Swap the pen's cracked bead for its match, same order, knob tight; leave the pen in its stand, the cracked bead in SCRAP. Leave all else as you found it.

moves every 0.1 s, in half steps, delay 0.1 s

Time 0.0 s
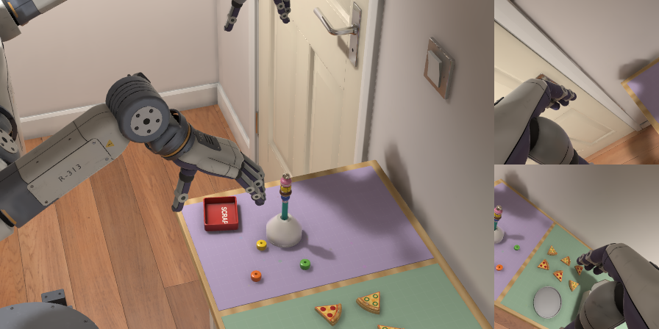C539 R487704482500600500595500530096t515488623i521606624m504606625r487607622l472604602e397689441 L504703612500600500405500470096t515512623i521394624m504394625r487393622l472396602e428689660

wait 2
Li501500500r500511501l500502501
Li502500500m501500500r500542494l502524507
Li502500500m502500500r502563467l506554496
Lr503551448l507561468
Lr502523457l505539455
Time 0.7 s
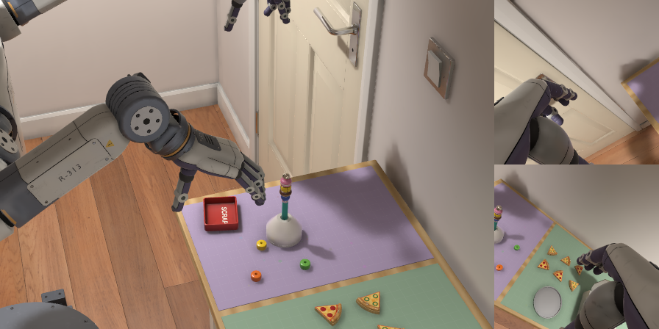C539 R487704482500600500595500530096t515488623i521606624m504606625r487607622l472604602e397689441 L504703612500600500405500470096t515512623i523395624m505394625r488437613l474423609e428689660

Ll501510465
Ll500499484
Lr500500498
Lr500499496l501500497
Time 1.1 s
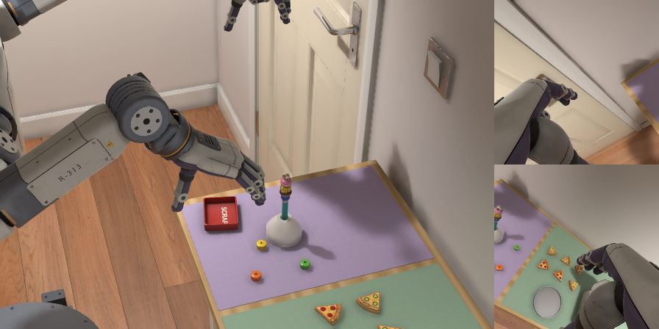C539 R487704482500600500595500530096t515488623i521606624m504606625r487607622l472604602e397689441 L504703612500600500405500470096t515512623i523394624m506394625r490460571l478461563e428689660

Ri501500500r500489501l500498501 Lr500500498
Ri502500500m501500500r500458494l502476507 Lr500500498
Ri502500500m502500500r502437467l506446496 Lr500500498
Rm502500500r503449447l507439468
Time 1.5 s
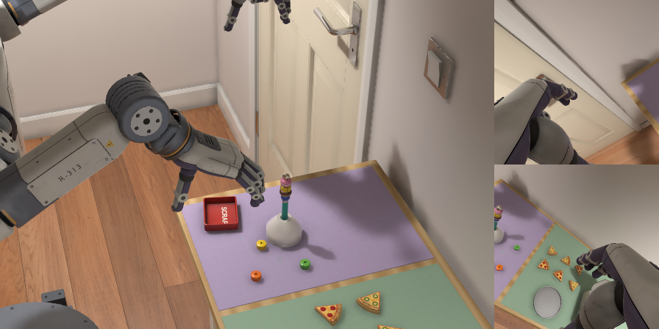C539 R487704482500600500595500530096t515488623i522605624m504606625r487590622l472598605e397689441 L504703612500600500405500470096t515512623i523394624m506394625r490460568l479461560e428689660

Rr502477457l505461455
Rl501489465
Rl500500486
Rt500501500i501499500m500499500r500501495l500501493 Lt500499500i501501500m500501500
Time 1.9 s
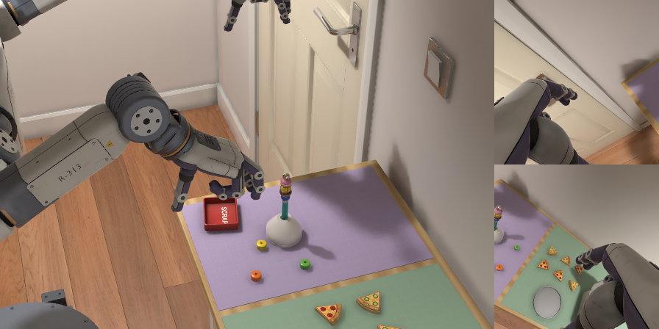C539 R487704482500600500595500530096t515488623i523606624m506606625r490539571l479538566e397689441 L504703612500600500405500470096t515512623i523394624m506394625r490460566l479461560e428689660

R502504508500504500500t500512501i500485501m500488500 L501508498494500500500t500488501i501515501m500512500
R507508517500508500500i500485501 L503518491484502496500i500515501
R515518535500516500500t500514501i500487500m500488500 L506540484469504493500t500486501i500513500m500512500
R524526553500524500500t500512500i500489500m500488500 L510560476455506489500t500489500i500512500m500512500
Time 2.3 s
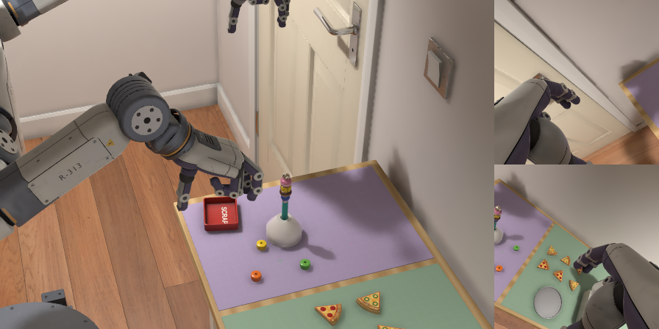C539 R488705484500600500596500527080t515499624i523591625m506595625r490540566l478539559e398687442 L504705611501600494404499471080t515501624i524409625m506405625r490460566l479461560e428693663

R530534570500534500500t500513500i500488500m500488500 L514582471440508489500t500488500i500512500m500512500
R535538581500540500500t500513500i500488500m500488500 L516592464433510487500t500487500i500512500m500512500
R537540587500542500500t500512500i500488500m500488500 L516594462429510486500t500488500i500505500m500512500e478636553
R537544589500542500500t500510500i500490500m500488500 L515596460428510484500t500491500i500505500m500505500e471642542
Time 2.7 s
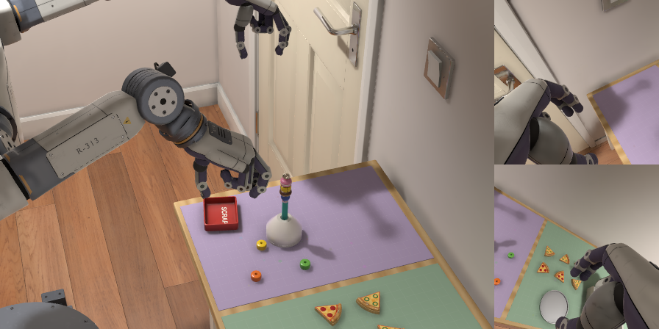C539 R493710495500600500600500508054t515512624i523579625m506583625r490540566l478539559e402678446 L507718604506592462403497476054t515489624i524421625m506417625r490460566l479461560e427709671

R537544589500542500500t500509500i500495500m500493500 L517596459426510485500t500498500m500505500e464648527
R539542586501542498500t500502500i500497500m500495500 L516598457428510484500t500502500i500501500m500501500e461652508
R539544586501542498500t500503500m500497500e582446592 L516600456428508484500t500492499i500504500m500506499r500500499l500500499e459650489
R539544586502542499500t500504499i500496499m500497499e598478581 L517602453428508484500t500499500i500501500m500501500r500499500l500500499
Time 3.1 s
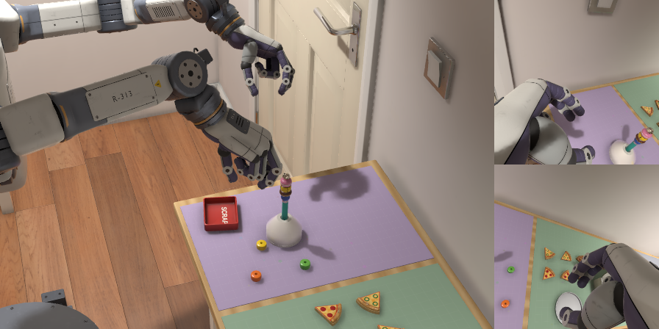C539 R500719512499600499598500481033t515523625i523570625m506571625r490540566l478539559e413660463 L510735595510564424401496484042t515482625i524426625m506425625r490460566l479461560e421736676

R539544586502544499500t501513497i499493499m500493498r500500497l501501498e609506576 L519598452435506486500t501489498i499506499m500505499r500500499l500500499
R539542586502544499500t500505499i500498499m500497499r500500499l501500500e607516578 L520592448449506490500t500502500i500499500m500499500r500500501l500500501
R537544587500542500500t500497501i500503501m500501501r500500501e606528581 L516580441469504493500
R537542587500542500500e603538584 L513568431
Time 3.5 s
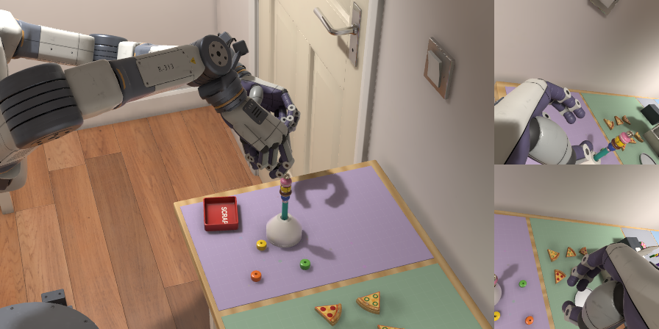C539 R507727528500600500589500454019t516531623i523564624m506565624r490540565l479539558e432658478 L513752585509527404401499490031t516475623i523430625m506429625r490460566l479461559e414760669

R536542583500540500500r500500501e594546584 L510556424
R534540577502538499500e586558576 L509550418500498500500
R527532561502530499500e573566553 L508540429
R520524544502522499500e560568532 L505530442
